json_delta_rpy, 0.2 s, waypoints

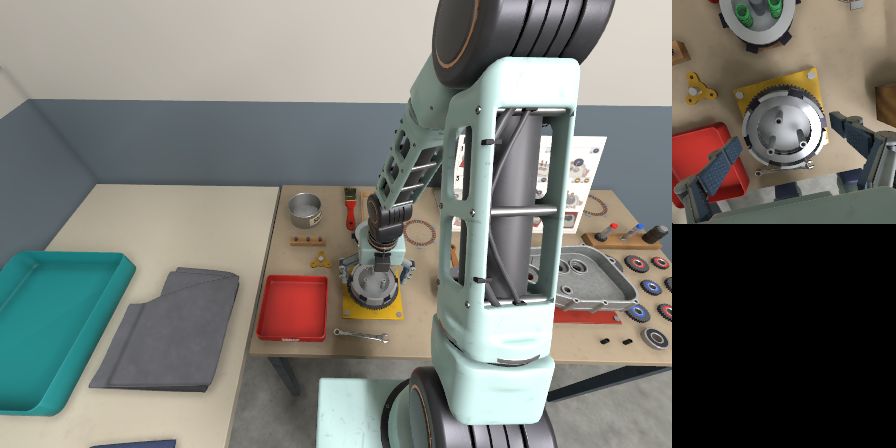R 370 46 68, 0 0 -100, 0 -100 0, 138. Base. Camera -4 137 753, 63 1 -77, 2 -100 0

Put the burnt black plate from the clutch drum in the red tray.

{"arm": {"position": {"x": -0.2, "y": 0.0, "z": 0.2}, "grip": 0.88}, "base": {"forward": -0.1, "left": 0.1, "turn_left": 0.0}}
